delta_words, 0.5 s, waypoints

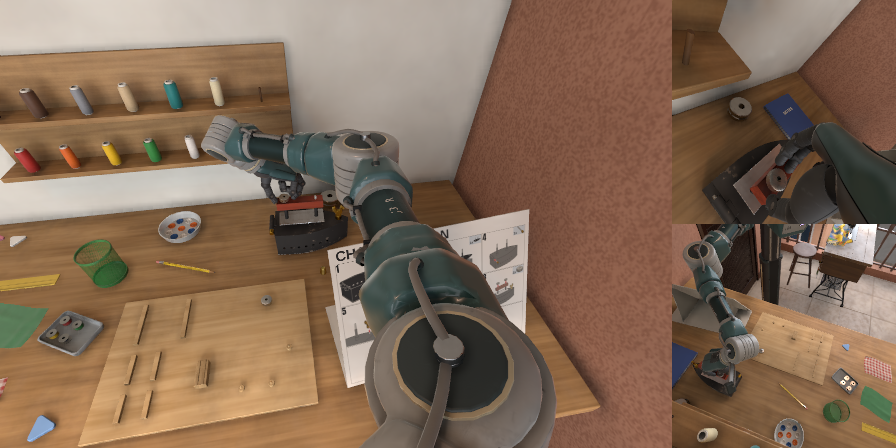R -133 527 631, 1 100 -1, 89 -1 46, 33, tips 14 22 124, 23 71 126, 6 70 125, -10 40 59, -22 41 53. Base. Head -60 45. Camera 703, 0 71 71, 100 0 0

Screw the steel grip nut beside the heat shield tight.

R right 1 down 1 ccw 23 open 1t500500500i500500500m500500500r500500504l501498506 B500500500
